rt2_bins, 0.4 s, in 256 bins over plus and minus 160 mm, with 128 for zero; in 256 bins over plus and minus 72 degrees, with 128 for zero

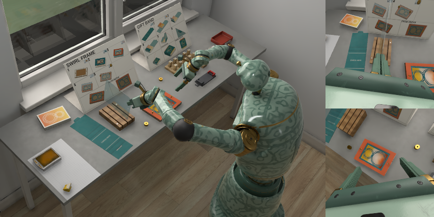R 595 -97 163, 48 24 -85, 44 -90 0, 110. L 736 191 179, 71 -12 -69, -33 -93 -18, 1. Base. Camera 135 1413 1542, 23 -66 -71, -91 -41 9

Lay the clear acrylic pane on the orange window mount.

0 128 128 128 128 128 128 0 119 117 123 143 113 109 254 128 128 128
